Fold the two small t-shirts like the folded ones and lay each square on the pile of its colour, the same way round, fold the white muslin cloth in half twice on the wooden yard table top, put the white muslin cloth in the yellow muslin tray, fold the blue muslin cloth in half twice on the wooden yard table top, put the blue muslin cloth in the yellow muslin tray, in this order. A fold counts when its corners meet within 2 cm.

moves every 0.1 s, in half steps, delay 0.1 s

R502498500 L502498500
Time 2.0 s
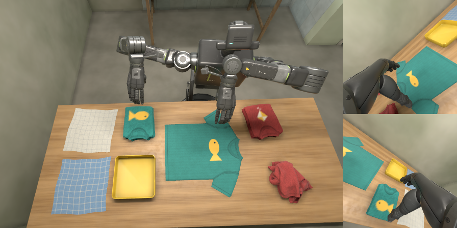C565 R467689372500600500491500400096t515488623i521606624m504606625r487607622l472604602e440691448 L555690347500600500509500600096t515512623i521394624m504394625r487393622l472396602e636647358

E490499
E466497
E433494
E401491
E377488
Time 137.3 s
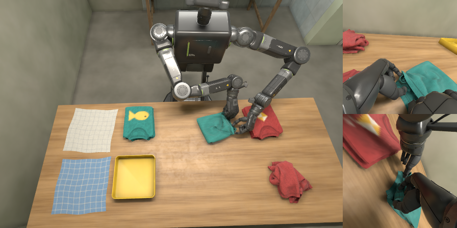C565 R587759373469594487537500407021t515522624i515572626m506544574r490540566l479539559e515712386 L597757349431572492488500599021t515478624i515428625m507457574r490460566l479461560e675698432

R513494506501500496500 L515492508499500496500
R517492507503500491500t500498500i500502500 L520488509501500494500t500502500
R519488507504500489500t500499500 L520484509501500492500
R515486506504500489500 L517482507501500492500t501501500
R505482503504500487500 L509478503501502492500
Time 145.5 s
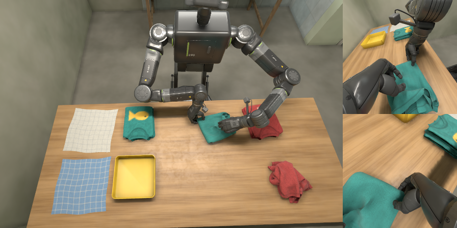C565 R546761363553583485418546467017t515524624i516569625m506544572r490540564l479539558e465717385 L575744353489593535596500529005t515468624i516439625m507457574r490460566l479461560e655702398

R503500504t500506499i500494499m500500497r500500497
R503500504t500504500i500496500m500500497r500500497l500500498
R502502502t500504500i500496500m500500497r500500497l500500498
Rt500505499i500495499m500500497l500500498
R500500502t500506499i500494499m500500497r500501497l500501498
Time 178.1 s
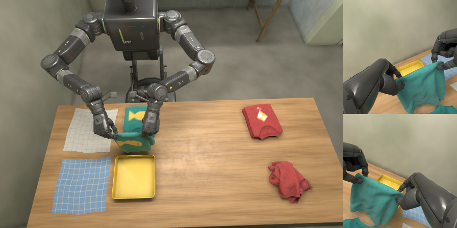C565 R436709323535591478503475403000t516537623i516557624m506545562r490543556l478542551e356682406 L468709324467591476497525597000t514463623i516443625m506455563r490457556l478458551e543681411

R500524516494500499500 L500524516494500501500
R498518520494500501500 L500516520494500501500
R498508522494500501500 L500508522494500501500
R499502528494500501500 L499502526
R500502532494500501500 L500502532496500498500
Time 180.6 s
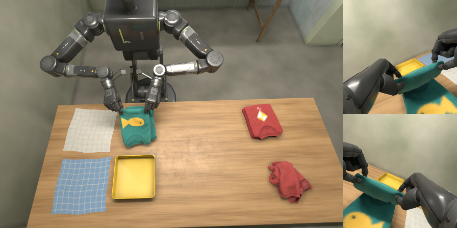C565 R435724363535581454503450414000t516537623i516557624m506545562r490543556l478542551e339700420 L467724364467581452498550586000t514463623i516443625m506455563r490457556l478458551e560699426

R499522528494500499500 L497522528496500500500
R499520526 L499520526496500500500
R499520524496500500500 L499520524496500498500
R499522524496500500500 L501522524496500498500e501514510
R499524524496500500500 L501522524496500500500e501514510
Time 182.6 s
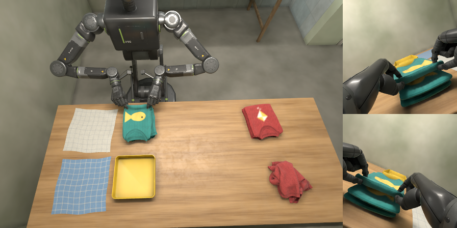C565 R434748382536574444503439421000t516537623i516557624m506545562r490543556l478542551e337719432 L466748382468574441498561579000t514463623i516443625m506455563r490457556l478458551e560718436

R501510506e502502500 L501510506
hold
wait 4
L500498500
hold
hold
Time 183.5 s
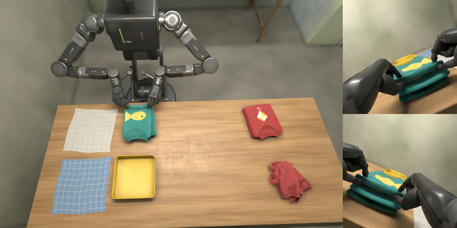C565 R434750382536574443503438421000t516537623i516557624m506545562r490543556l478542551e337720432 L466750383468574441498561579000t514463623i516443625m506455563r490457556l478458551e560720437

R498500500
R498502502 L500500502
R500504504 L500502504
R501504506 L501504506
R501504506 L501504506
R499504506 L499504506
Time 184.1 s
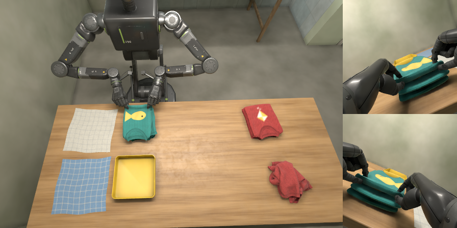C565 R434751383536574443503438421000t516537623i516557624m506545562r490543556l478542551e337720433 L466751384468574441498561579000t514463623i516443625m506455563r490457556l478458551e560720437

R499502506 L499504506
R499502506
L500502504t501493498i501508497
Lt502492498i502510497
Lt502493498i502509497
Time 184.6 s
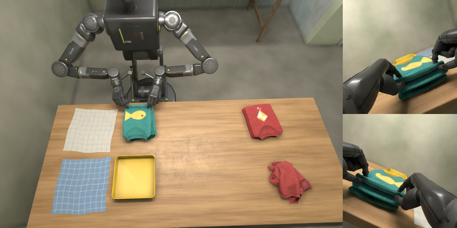C565 R434752384536574443503438421000t516537623i516557624m506545562r490543556l478542551e337721434 L466752385468574441498561579000t514463623i516443625m506455563r490457556l478458551e560721438

Lt502492498i502510497
Lt501491497i501511496
hold
R500498500
Lt502494498i502508497m500500502r500501502l500501501
Lt501501500i500501499m500501504r500501504l501501503
Rt500504499i501496499m500500502r500499502l500499501 L500498500t501505501i499497500m500501510r500504507l501503506
Rt500499501i500501501m500499505r500499504l501498505 Lt501505501i499496501m500501506r500502507l501502507
Rt499496501i499504501m500499509r500497507l500499505 Lt501506501r500501505
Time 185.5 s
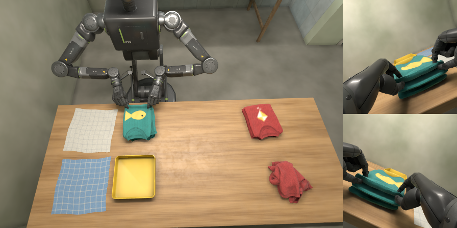C565 R434752384536574443503438421000t516537623i516557624m506544563r490543556l478542551e337721434 L466752385468574441498561579000t514463624i516441625m506457567r490459560l479460554e560721438

Rt499493502i498506501m500499506r500498507l501498507 Lt501508501i500497500m500500502r500499503
R500498500t499493501i498506500r500499505 Lt500509501i499497500r500500502l500500501
Rt499492501i499504500m500500502r500500502 Lt500509501m500500502
Rt500493501i500501500m500500502r500500502 Li500499500m500500502
Rt500491501i500502500m500500502 Lt499510501i500498500
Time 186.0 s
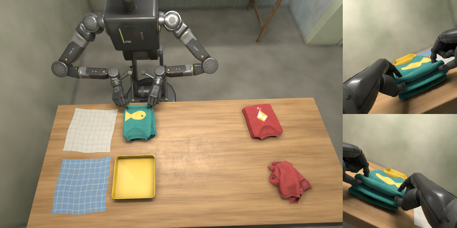C565 R434752384536574443503438421006t515532624i515564625m507543571r490540565l479539559e337721434 L466752385468574441498561579007t516468624i515436626m507457573r490460566l479461559e560721438

R500498502t500491501m500500502r500500501 Lt499510501
Rt500490501 L500498502t499510501
Lt499510501
Rt499490501i500503500 Lt499511501i500497500
Rt499490501 Lt499511501
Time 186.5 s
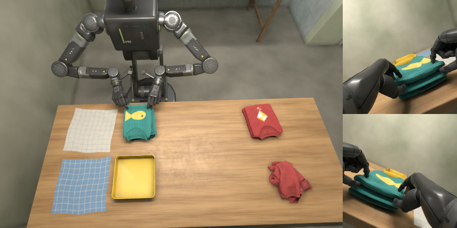C565 R434751384536574443503438421012t516527624i515566625m507543574r490540566l479539559e337721434 L466751385468574441498561579012t515473624i515434626m507457574r490460566l479461559e560720438

hold
Rt499491501 Lt499510501
Rt499489500i500502500 Lt499512501i500497500
R500500502 L500500502
Rt499489501 Lt499512501
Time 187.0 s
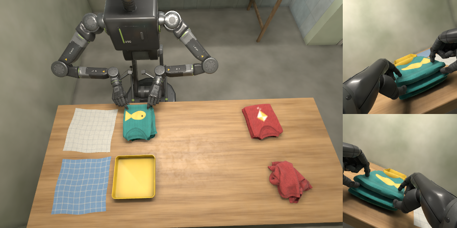C565 R434751384536574443503438421017t515524624i515569625m507543574r490540566l479539559e337721433 L466751385468574441498561579017t515476624i515430626m507457574r490460566l479461559e560720438

Rt499490501
Rt499489501i500502500 Lt499513501i500498500
R500502502 L500502500
R500500502t499489501i500503500 L500500500t498513501i499498500
R500500502 L500500502
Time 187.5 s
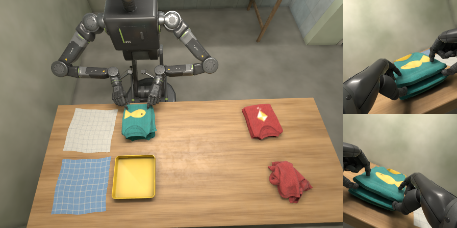C565 R434751384536574444503439421027t515515624i515572625m507543574r490540566l479539559e337721434 L466751385468574441498561579023t515480624i515428626m507457574r490460566l479461559e560720438

R498496502t500503500 L502500502t499507500i500498500
R489494505t501507500i500501500 L513496505t500495500
R477494509502502500500t501504500i500499500 L523494509502500500500t501497499i500504499
R469494510504502500500t500504500i499501500 L532494513504500502500t501493499i500509498m500500499r500500499l500500499e528476519
R463494510506500501500i500502500 L536494514504500502500i500498500m499500500r499500500l501500500e533470523
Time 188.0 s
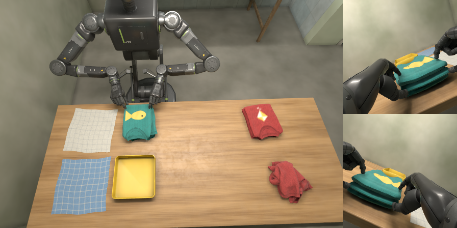C565 R431750386536575444502439420027t515516625i515573625m507543574r490540566l479539559e335720435 L469751387468575442498560580029t514486625i515428625m507457574r490460566l479461559e562719440

R460494506506500501500i500502500 L538494512506500501500r500500501
R466492506508500499500 L533490508508500499500m500500501r500500501l500500501
R474486499512500501500 L528484499512500499500
R479474492516500500500 L521474494516500500500
R484460482522500502500e483444488 L516460484522500502500
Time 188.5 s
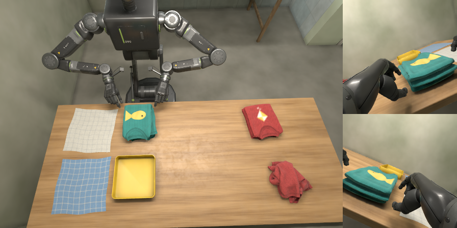C565 R422748387536579450502446416026t515518625i515575625m507543574r490540566l479539559e327712441 L478748388468579448498554584026t515482624i515425626m506457575r490460567l478461560e570711445

R487450475528500501500i500499500 L513448476528500501500i500501500
R489444469530500503500 L513444470532500500500
R493446471532500502500t500502500 L509448471532500500500
R497454470528500501500t500501500i500499500 L507456471528500501500t500495500i500505499m500500499r500500499l501500499
R498464468524500499500t500502500 L503464470524500501500t500498501i500501500l501500500
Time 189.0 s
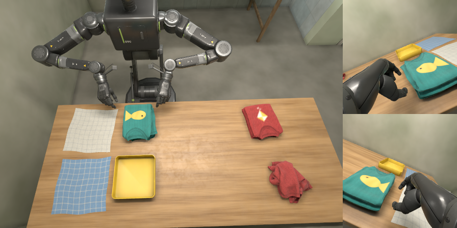C565 R419736381535589472503469405025t515519625i515575625m507543574r490540566l479539559e324697436 L481736383467590470497531595025t515482624i515426626m506457575r490460567l478461560e573697442

R500472466522500502500i500499500 L502470466522500502500t500498500i500504500e493462477
R502476462520500502500t500502500i500498500 L502476462520500502500t500494499i500507499m500500498r500500498l500499498e489466475
R504480459518500500500t500505499i500496500 L502480460518500500500t500498500i500502500m500500501r500500501l499500500e487474475
R501480458516500500500t500502500i500498500 L501480456516500500500r500500501l500500501e487480475
R501482456514500500500t500504499i500498499e517476474 L501482456514500500500r500500501e483482474
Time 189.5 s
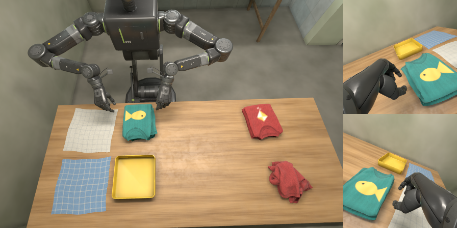C565 R420730371535593489503487401019t515523624i515571625m507543574r490540566l479539559e327689430 L482729373466593488497512599017t515476624i515431625m506457573r490460566l478461559e571688436

R501486456514500500500t500507499i500494499m500500498r500500498l500501498 L503486455514500500500t500499500i499500500e483484476
R501486454514500500500t500501500i500499500m500500501r499500500l500501500 L503486455512500501500t500496499i500505499m500499499r500500499l500500499
R501486458512500501500t500503500i500496500m500501500r500500499 L501486458510500501500t500499500i500501500m500499500r500499500l500500499
R501492476t500497501i500501501m500501502r500500501l500500501 L499494474506500501500r500499500
L499496492502500500500r500500501
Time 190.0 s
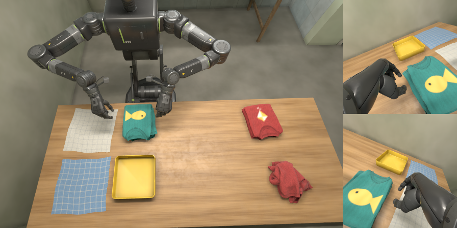C565 R420726360534594501503500400014t515527624i515568625m507543574r490540565l479540559e333684423 L482726361466594499497500600016t515475624i515432625m507456574r490460566l478461559e566684429

R500496502 Ll500500501
Rt500499500
R500498502
hold
R500502502
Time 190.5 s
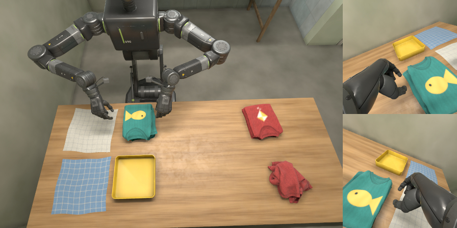C565 R420726359534594501503500400017t515525625i515569626m507544575r490540566l478540559e333684423 L482726361466594499497500600018t515476624i515431625m507456574r490460567l478461560e565684429

L500500502r500500499
hold
hold
hold
R503504494 L504508496500500504500
R507510487 L509516489501500510500
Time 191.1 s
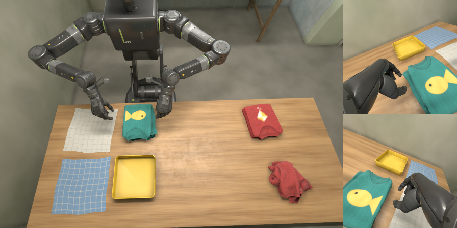C565 R420727359534594501503500400017t515525625i515569626m507544575r490540566l478540559e333684423 L482727361466594499497500600018t515476624i515431625m507456574r490460566l478461560e565684429

R508514483 L510522485499500512500
R508514483 L510522485497500512500
R508514483 L508522485499500512500
R508514483 L510522483499500512500
R508516481 L508526483499500512500
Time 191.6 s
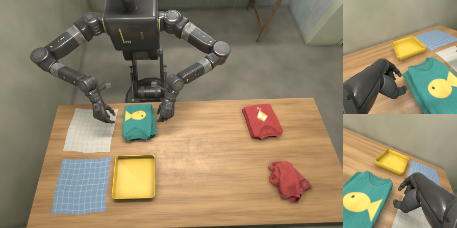C565 R422730355534594501503500400017t515525625i515569626m507544575r490540566l478540559e336686420 L484732357457590499497500600018t515476624i515431625m507456574r490460566l478461560e567688431

R508518481 L510528483499498512500
R508520481 L508528485499498512500
R508522483 L508530485499500512500
R510524485 L507532487499500510500
R509524487 L505532489499500508500e498512500
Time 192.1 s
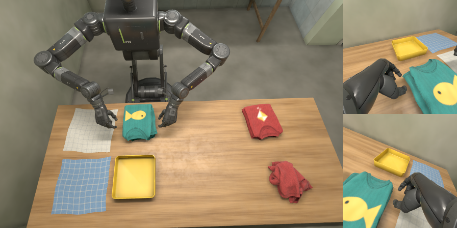C565 R424736349534594501503500400017t515525625i515569626m507544575r490540566l478540559e340689417 L486740352447585499497499600018t515476624i515431625m507456574r490460566l478461560e567693432

R507526493 L503530494499500506500e498510498
R508528497 L502530496498500504500e496512498
R506532499 L498532500
R506532501 L496530500
R504534502 L494532503
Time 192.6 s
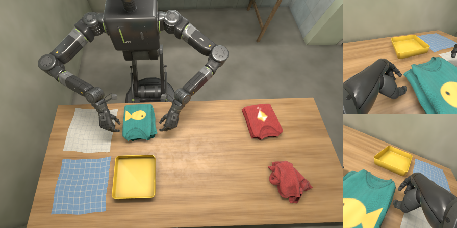C565 R426744347534594501503500400017t515525625i515569626m507544575r490540566l478540559e343693415 L486749350443582498497500600018t515476624i515431625m507456574r490460566l478461560e567697432

R504528502 L492524501
R502516502e504502498 L490514501
R502506504 L490504501
L490500501
R502498502 L488498501
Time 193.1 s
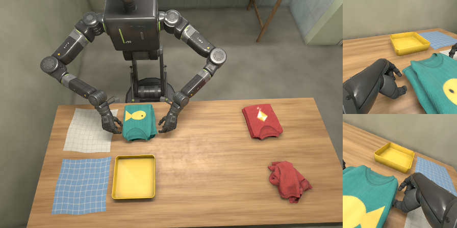C565 R427750347534594501503500400017t515525625i515569626m507544575r490540566l478540559e344696415 L484754350443582498497500600018t515476624i515431625m507456574r490460566l478461560e565700432

L488498501
L486500502
R500498502 L486500502
L486498502
L486496502
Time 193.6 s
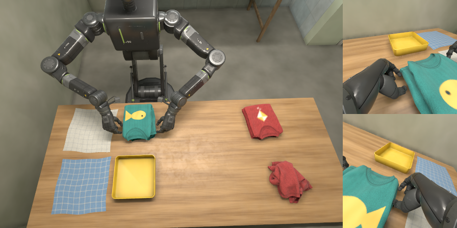C565 R428750347534594501503500400017t515525625i515569626m507544575r490540566l478540559e344696415 L481755350443582498497500600018t515476624i515431625m507456574r490460566l478461560e563701430

L486496502
L486498502
L488498501
L488498501
L488496501
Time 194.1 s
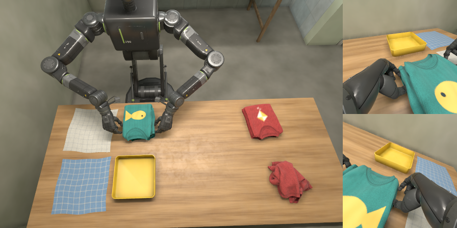C565 R428750347534594501503500400017t515525625i515569626m507544575r490540566l478540559e344696415 L478755350443582498497500600018t515476624i515431625m507456574r490460566l478461560e562702429

L488498501
R500498502 L490498503
L494498503
L496498502
hold
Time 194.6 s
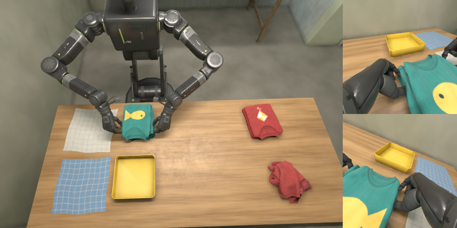C565 R428750347534594501503500400017t515525625i515569626m507544575r490540566l478540559e344696415 L476755350443582498497500600018t515476624i515430625m507456574r490460566l478461560e560703428

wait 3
R500496502 L498498502
R500494502 Li499501500
L496496504
hold
L498498502
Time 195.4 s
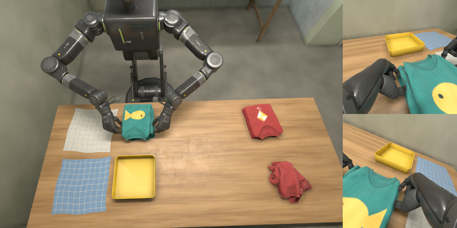C565 R428750347534594501503500400017t515525625i515569626m507544575r490540566l478540559e344696415 L475754350443582498497500600018t515476624i514430626m507456574r490460566l478461560e560703428

hold
R498498502 L502498502i500502500
R494498503 L508498501i501501500
R492496501 L514496502
R490492501 L518494502
R488488501 L519492504i500499500
R486484502 L518490502
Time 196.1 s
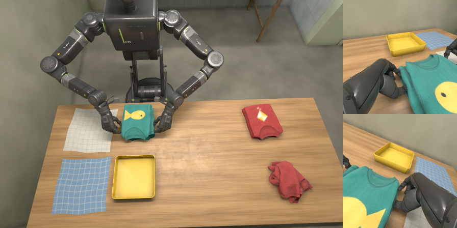C565 R427749347534594501503500400017t515525625i515569626m507544575r490540566l478540559e343695415 L478754350443582498497500600017t515476624i515431626m507456574r490460566l478461560e562702429

R485474508 L515478506500500498500e513478505
R484460516 L510458515501500492500
R483448526 L507438525500500484500
R486438536 L502422534500500478500
R486438540 L498418536502500478500
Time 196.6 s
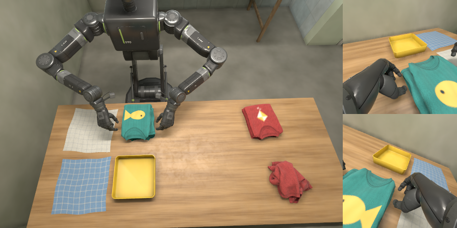C565 R423741350534594500503499400017t515525625i515569626m507544575r490540566l478540559e339692418 L482746353448585498497500600018t515476624i515431626m507456574r490460566l478461560e565696430

R488442538e478468517 L498420534502500478500
R492452533 L497432528502500480500
R495460525 L496446523500500484500
R496474517 L498464516501502490500
R499486508
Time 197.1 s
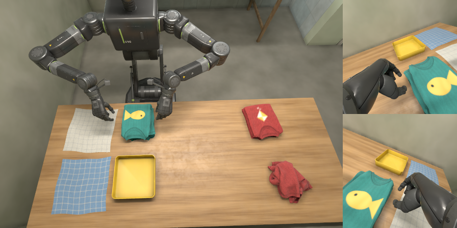C565 R420728359534594500503499400017t515525625i515569626m507544575r490540566l478540559e334685422 L482728360464593498497501600018t515476624i515431626m507456574r490460566l478461560e566686429

hold
hold
hold
Rt504502500i500503500
Rt528515497i500519500m499502517r500499505l500500501
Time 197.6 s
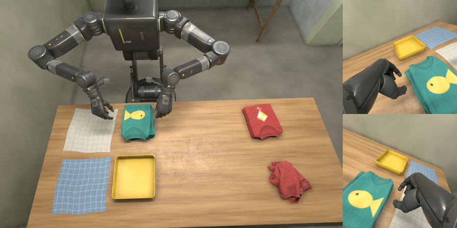C565 R420726359534594501503500400017t515525625i515569626m507544575r490540566l478540559e333684423 L482727361466594499497500600018t515476624i515431626m507456574r490460566l478461560e565685429

Rt547534485i502547492m496527544r498509535l500500517
Rt546552468i508559480m496579544r494551554l492521541
Rt520559457i510551474m499598514r493595531l483564536
Rt496548462i509528480m502580481r493588500l481576511
Rt486528478r499550482l488560485
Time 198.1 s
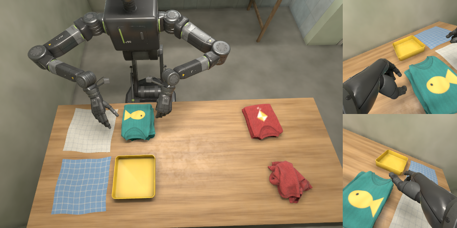C565 R420726359534594501503500400034t570585588i524636605m503631620r483610620l466580605e333684423 L482727361466594499497500600018t515476624i515431626m507456574r490460566l478461560e565685429

Rt492509493i502504495m501512489
Rt494503500m500504497r501509491l500509492
R506502503496500502500r500507493l501503497 L500496502
R519512504489500509500t497501501 L502496502
R529520505483500514500t498501500 L504494502
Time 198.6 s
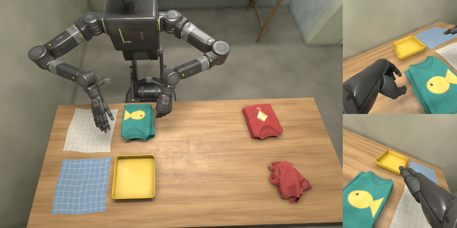C565 R421727359533594499503498400030t557603575i527643597m504654602r483644598l460623585e333685422 L482726361466594499497500600018t515476624i515431626m507456574r490460566l478461560e565685429

R533524506481502514500t499501499l500501499 L506494501
R535526508481502514500 L506494503
R533524506480502516500t501500499l499501499 L506494503
R533526506480502516500 L506494501
R535528506480504516500t500499500e549518468 L506494501
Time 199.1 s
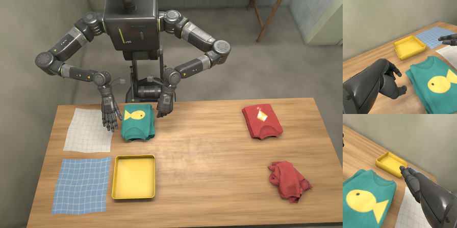C565 R429734360519597482503481402030t556604574i527643597m504654602r482645597l460624584e341689416 L484725361466594499497500600018t515476624i515431626m507456574r490460566l478461560e566685430

R537530506480504516500t499500500e555520468 L504494502
R539530506478504517500e559526469 L504494504
R537532506478506517500e561530471 L506494503
R537532506479506514500e566530475 L506494501e502492504
R535534506481506512500e562530481 L504496502
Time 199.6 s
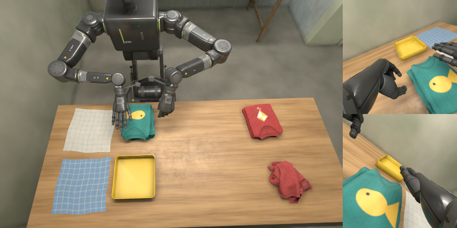C565 R438743360503593463503463407030t555604574i527643597m504654602r482645597l460624584e356695408 L485724361466594499497500600018t515476624i515431626m507456574r490460566l478461560e567685431

R533534506483506512500 L502494502
R529534507487504510500 L502496504
R525532505492502505500
R520528502496502502500
R516526502
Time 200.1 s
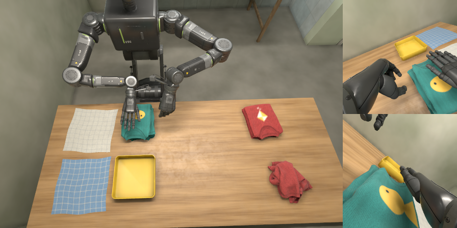C565 R446751361495588453503453412030t555604574i527643597m504654602r482645597l460624584e370703404 L486724361466594499497500600018t515476624i515431626m507456574r490460566l478461560e568683432

R516524502
R512524503e518510498
R510522503
R506518501
R504516502
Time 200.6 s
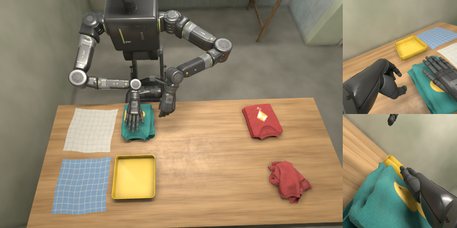C565 R450758361494588453503453412030t555604574i527643597m504654602r482645597l460624584e375707404 L486724361466594499497500600018t515476624i515431626m507456574r490460566l478461560e568683431

R502514502
R500512502
R498512502
R496510502
R498508500
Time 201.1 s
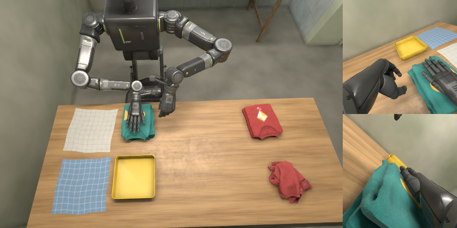C565 R451762361494588453503453412030t555604574i527643597m504654602r482645597l460624584e377710405 L486724361466594499497500600018t515476624i515431626m507456574r490460566l478461560e568683431

R498506500
R498506502
R498506502
R498504502
R498502502
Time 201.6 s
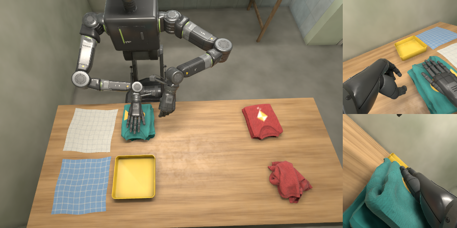C565 R451765361494588453503453412030t555604574i527643597m504654602r482645597l460624584e377711405 L486724361466594499497500600018t515476624i515431626m507456574r490460566l478461560e568683431

R498502502
R498502502
R498502502
hold
Rt501500500
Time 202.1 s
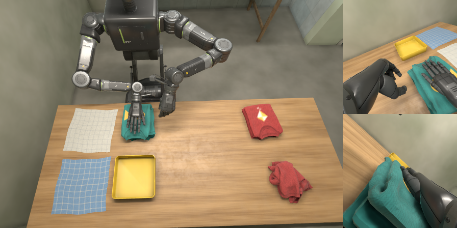C565 R451766361494588453503453412030t555604574i527643597m504654602r482645597l460624584e377712405 L486724361466594499497500600018t515476624i515431626m507456574r490460566l478461560e568683431

R498498500
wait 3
R498494502
R498492502t499500500
R498488500
R498488500
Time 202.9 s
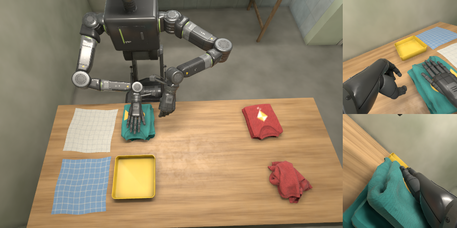C565 R451765361494588453503453412030t555604574i527643597m504654602r482645597l460624584e377712405 L486724361466594499497500600018t515476624i515431626m507456574r490460566l478461560e568683431

R498486502e498488496
R498482502e497486494
R498478502e498486496
R496476502e496488496
R496472500
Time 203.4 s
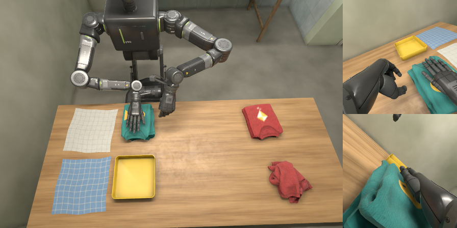C565 R451761361494588453503453412030t555604574i527643597m504654602r482645597l460624584e376709404 L486724361466594499497500600018t515476624i515431626m507456574r490460566l478461560e568683431

R496470502
R496464500
R496462502
R492458501502498498500
R488456499506498497500e479470496
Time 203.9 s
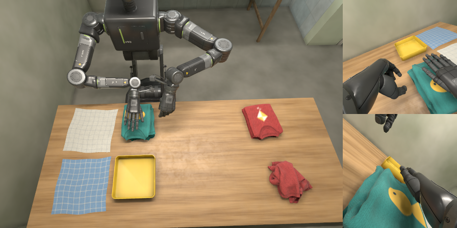C565 R450752361494588453503453412030t555604574i527643597m504654602r482645597l460624584e375705403 L486724361466594499497500600018t515476624i515431626m507456574r490460566l478461560e568683431

R478452498511498495500e464462498
R470452499517496490500e448464506
R459452496523494485500e433464513
R455452495526494483500
R455454497528494483500
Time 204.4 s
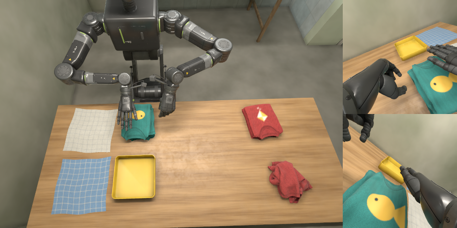C565 R443741360504594466503466406030t555604574i527643597m504654602r482645597l460624584e363697404 L486724361466594499497500600018t515476624i515431626m507456574r490460566l478461560e568683431

R457456497528494483500
R459462496527496485500
R461464496523498485500
R468468498521498486500
R472472497519500488500
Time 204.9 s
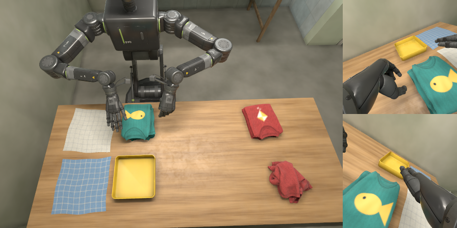C565 R433731360519598489503489401030t555604574i527643597m504654602r482645597l460624584e348690411 L486724361466594499497500600018t515476624i515431626m507456574r490460566l478461560e568683431

R473478497517500490500
R478480498513500492500
R486488500508500495500
hold
R498498502
